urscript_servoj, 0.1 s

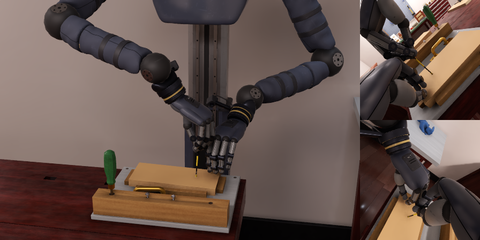R joints 65 19 -94 86 84 -45 -26, 448 59 108, -5 -4 -100, 2 100 -4, 0, tips 11 47 121, 20 45 123, 5 55 125, -12 48 120, -28 49 109. L joints -6 30 -41 108 -22 -33 48, 432 99 38, 36 -13 -92, -87 32 -38, 1, tips 14 -39 124, 21 -55 126, 4 -55 125, -12 -56 122, -28 -58 109. Torso joints 916. Base. Camera 1688 273 652, -91 -19 -36, -20 98 -1
servoj([1.1272, 0.3372, -1.6478, 1.5086, 1.4645, -0.7821, -0.4521]) # right
rq_move(255) # right
set_thumb([0.011, 0.047, 0.121]) # right
set_index([0.020, 0.045, 0.123]) # right
set_middle([0.005, 0.055, 0.125]) # right
set_ring([-0.012, 0.048, 0.120]) # right
set_little([-0.028, 0.049, 0.109]) # right
servoj([-0.1082, 0.5307, -0.7083, 1.8934, -0.3852, -0.5740, 0.8461]) # left
rq_move(252) # left
set_thumb([0.014, -0.039, 0.124]) # left
set_index([0.021, -0.055, 0.126]) # left
set_middle([0.004, -0.055, 0.125]) # left
set_ring([-0.012, -0.056, 0.122]) # left
set_little([-0.028, -0.058, 0.109]) # left
set_torso([0.916])
set_base([0.000, 0.000, 0.0000])

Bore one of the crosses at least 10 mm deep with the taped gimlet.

servoj([1.0466, 0.3571, -1.5807, 1.6265, 1.0282, -0.8104, 0.1302]) # right
rq_move(254) # right
set_thumb([0.021, 0.079, 0.101]) # right
set_index([0.019, 0.028, 0.113]) # right
set_middle([0.005, 0.043, 0.119]) # right
set_ring([-0.012, 0.045, 0.119]) # right
servoj([-0.1095, 0.5252, -0.7093, 1.8694, -0.3895, -0.5636, 0.8487]) # left
rq_move(209) # left
set_thumb([0.015, -0.022, 0.127]) # left
